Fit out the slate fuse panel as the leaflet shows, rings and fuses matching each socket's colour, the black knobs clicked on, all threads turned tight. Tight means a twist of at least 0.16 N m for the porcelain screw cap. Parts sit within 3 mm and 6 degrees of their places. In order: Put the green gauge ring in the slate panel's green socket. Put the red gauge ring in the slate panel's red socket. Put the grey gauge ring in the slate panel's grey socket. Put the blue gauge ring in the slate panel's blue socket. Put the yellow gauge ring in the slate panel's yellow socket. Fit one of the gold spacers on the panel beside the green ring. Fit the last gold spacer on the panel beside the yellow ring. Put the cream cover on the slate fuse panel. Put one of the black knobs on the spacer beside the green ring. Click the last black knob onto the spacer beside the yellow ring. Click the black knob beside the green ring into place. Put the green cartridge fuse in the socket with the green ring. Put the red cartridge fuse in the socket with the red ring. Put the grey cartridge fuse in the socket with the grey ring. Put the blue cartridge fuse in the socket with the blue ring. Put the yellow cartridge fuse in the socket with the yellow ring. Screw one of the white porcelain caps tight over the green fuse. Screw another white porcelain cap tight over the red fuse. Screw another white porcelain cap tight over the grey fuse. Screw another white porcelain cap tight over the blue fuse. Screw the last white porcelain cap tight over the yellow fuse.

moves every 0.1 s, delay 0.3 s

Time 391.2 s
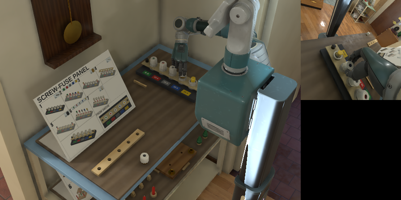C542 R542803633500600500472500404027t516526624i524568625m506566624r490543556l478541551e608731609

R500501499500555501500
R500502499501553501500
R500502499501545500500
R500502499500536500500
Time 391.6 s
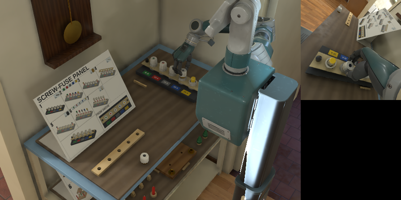C542 R542803633500600500409500457027t516525624i524567625m506566624r490543556l478541551e626725605

R500502499500530501500
R500502499500529501500
R500502499500528500500
R499502499500528500500
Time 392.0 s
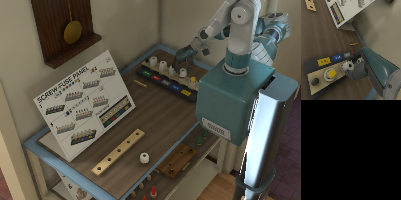C542 R542803633501600500400501505027t516525624i524567625m506566624r490543556l478541551e634719602

R499502499501527500500
R500502499501528500500
R500502499500532500500
R500502499500538500500
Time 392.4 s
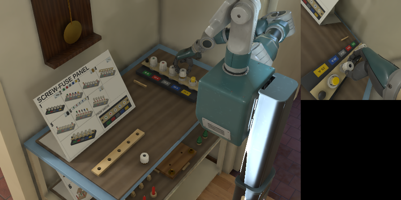C542 R542803633500600500409500541027t515524624i524566625m506565624r490543556l478541551e635718601

R500502499501542500500
R499502499501548500500e479519508
R499502499501553500500
R499502499501555500500
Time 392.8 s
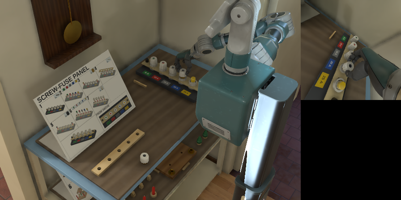C542 R542803633500600500437500577027t514525624i524566625m506566624r490543556l478541551e633721602

R500502499500556500500
R500502499500556500500
R499501499500550499500
R499501499500530499500t506520495i497490497m501493498
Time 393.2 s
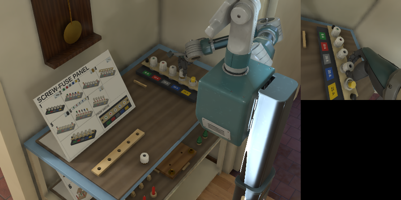C542 R542803633500600500502500600027t513525624i524566625m506566624r490543556l478541551e620732605

R500501499500512499500
hold
hold
R499501499500499500500t505519495i499491497
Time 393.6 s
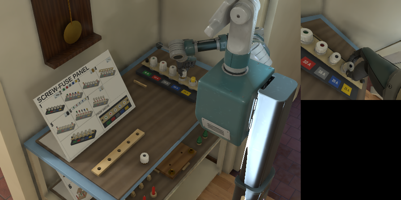C542 R542803633500600500554500584027t512525624i523566625m506566625r490543556l478541551e610739606

R499501499500498500500t502508499i499496499m500497499
Rt500499500i500500501m500501500
R499501499501496500500t500499500i500501500
R499500499500477500500t500499500i500501500m500502500
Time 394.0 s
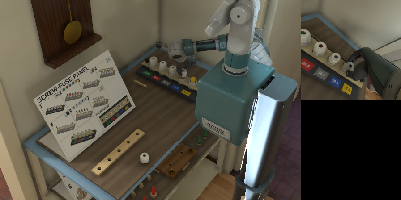C542 R542803633501600499554500584027t513525624i523567625m506566625r490543556l478541551e610739606

R499499499500456500500t500498500i500502500m500502500
R501497498500443500500t500496500i500504500m500503500
R502497498500440500500t501495500i500506500m500505500r500500503l500499501
R501496498500440500500t501497500r500499503l501498505
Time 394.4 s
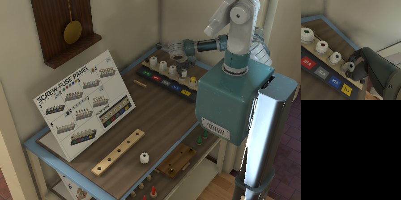C542 R542803633501600499536500593032t513522625i523568625m506569625r490543556l478541551e616735606

R500496498500442501500t501499500r500498507l500499504
R500497498500451501500t501501500i501501500r500499504
R501498499500460501500r500499503l500500502
R500498499500466501500r500500502
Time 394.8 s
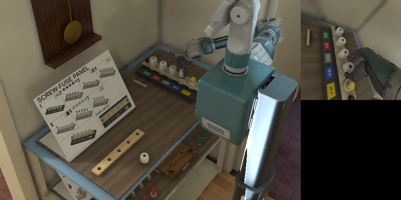C542 R542803633502600500448501586042t514518624i523574626m506574625r490541560l478540555e632723603

R501497500500469501500
R501498500500471501500r500500502l501500502
R501498500500472500500r500500502e498496502
R500499499500472500500
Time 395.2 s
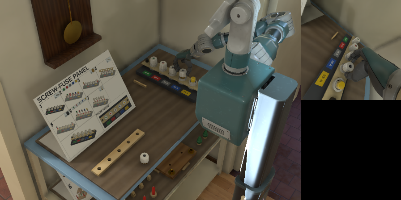C542 R542802633501600501416500554041t515519624i524575626m506574625r490541563l478540557e636718601

R499498498500471500500r500500501l500500501
R500500497499468500500l500499501
R500499498500465501500
R499500498500462501500
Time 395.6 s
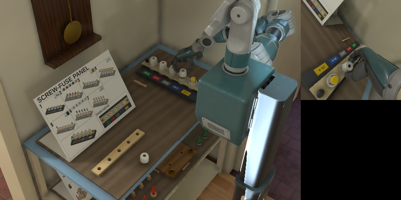C542 R542802633501600501401501513041t515519624i524575626m506574625r490541565l479540559e634717602

R499500498500455501500
R499500498500447500500e461523513
R500500499500442500500
R500500499500440500500t500502500i500498500m500499500
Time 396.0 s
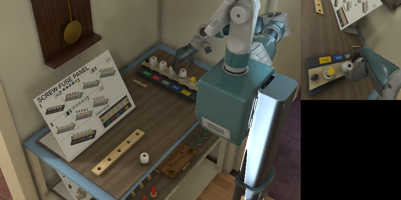C542 R542802633500600501408500461041t515519624i524575626m506574625r490541566l479539559e628723604

R500500499500440499500t500508500i500492500m500493500e443515510
R500500498501442499500t500505500i500494500m500490500
R501499499501459499500t500505500i500494500m500495500
Rt500500499i500498500
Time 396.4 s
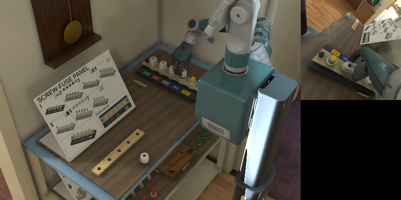C542 R542802633498600500455499411039t515520625i524574626m506574625r490541566l479539559e609731609

R503500499500514498500t500508498i499495498m500500499
R502500499500540499500t501515496i499491497m500495498r500500497l501500498e530495497
R502500499500556499500t502521495i498489497m500491497
R501499499501560500500t504519495r500500497l501500497
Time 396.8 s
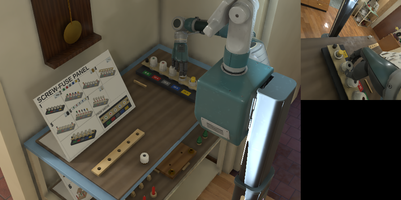C542 R542802633499600499493499400029t515524624i524569626m506567625r490541566l479539559e601732610

R501499498501561500500r500500497l501500497
R500499498500560500500t506518495
R500499497500554500500r500500497l500500498
R500499497500545500500r500500497l500500498
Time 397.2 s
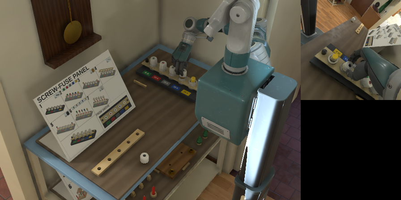C542 R542803633500600501424500435027t513526624i524569625m506567625r490540562l479539556e621727607

R500500497500539500500
R500500497500535501500r499501498l500501498
R500500497501532501500
R499500497501529501500
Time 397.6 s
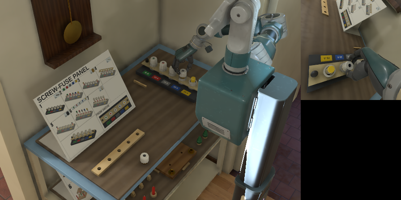C542 R542803634501600500400501494027t514526624i524568625m506566625r491540559l479539553e632720603

R499500496500528500500t504519495r500501499l500501499
R498500496500528500500
R498500497500530500500
R498500497501532501500r500501499l500501499
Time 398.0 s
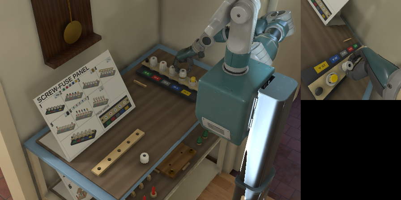C542 R543803634500600501405500530027t514526624i524568625m506566625r490541557l479540552e635717601

R498500497501533501500
R498500497501539501500
R497500498500549500500
R497500498500557501500e469527510
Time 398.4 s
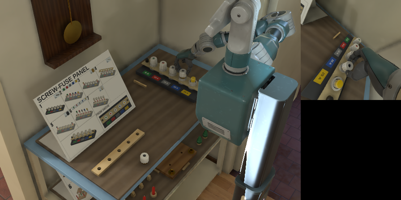C542 R543803633501600500429500570027t514525624i523568625m506566625r490542556l478541551e635719602

R497500498501560501500
R497500499501561500500t506520495r500501500
R497500499501561500500
R497499499501548500500
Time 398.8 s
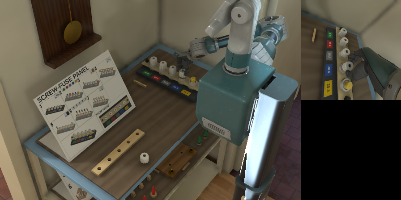C542 R543803633500600499483501599027t513525624i523568625m506566625r490542556l478542551e624728605

R497499499501526500500
hold
Rt508520494m499493497
hold
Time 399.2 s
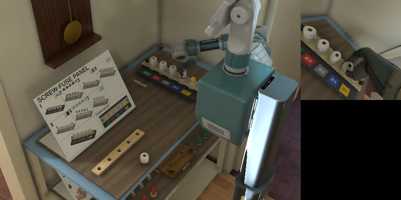C542 R543803633501600499553500585027t513525624i523568625m506566625r490543556l478542551e610739606

hold
hold
hold
R497499501501499501500t504511498i500494499m500496499
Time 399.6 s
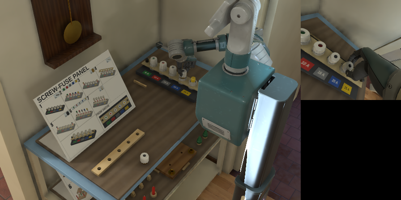C542 R543803632501600499555500584027t514525624i523568625m505566624r490543556l478542551e610739606

R497499501501498501500t500501500i500499500m500499500e500495502
Rt500499500i500501500m500501500e500495502
R498499500500495501500t501499500i500502500m500502500
R499499499500477500500t501499500i500502500m500502500
R500498498501456500500t501498500i500503500m500502500
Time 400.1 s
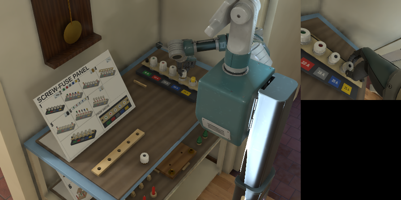C542 R543803633501600500554500584029t513524624i523569625m505566625r490543556l478542551e610738606

R501497497501443500500t501495500i500504500m501506500r500499502l500499501
R501496497500440501500r500498506l501498505
R501497498499440501500i500502500r500499504l500499504
R500497498500442501500t501500500r500497504l501498503
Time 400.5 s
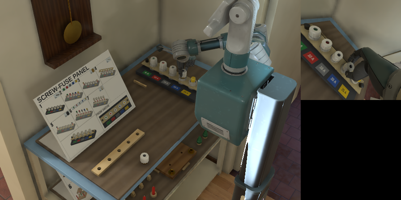C542 R542803633501600500507500600036t514521624i523572625m505571625r490543557l478541551e621731606

R500497498500451501500t500501500r500498504l500499504
R500497499500460501500
R499498499499466501500l500501503
R500498499500468501500r500501501l501500502
